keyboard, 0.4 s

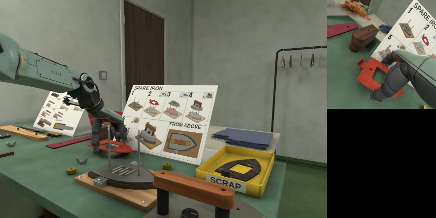R -213 231 785, 1 100 2, 55 -2 83, 100, tips 19 -1 149, 31 118 150, 8 118 150, -13 49 75. Base. Camera 1108, 0 12 99, 100 0 0

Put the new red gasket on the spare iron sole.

> d5 r77 s11 x15 ring 0 1 -3
